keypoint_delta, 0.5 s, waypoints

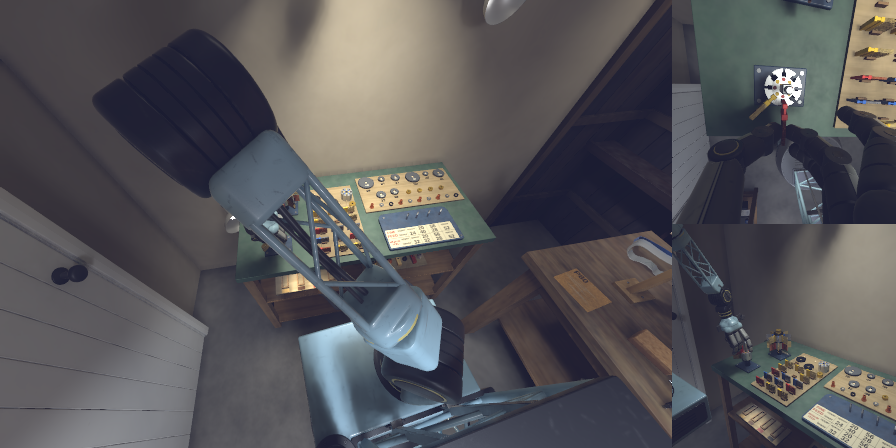R -244 762 525, 6 99 14, 98 -8 18, 0, tips 0 -13 176, 30 79 178, 0 10 177, -30 19 178. Camera 904, 0 79 62, 100 0 0

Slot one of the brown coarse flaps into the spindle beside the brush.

R504504501494501499494502498t500508497i500501500m500488495r500500500
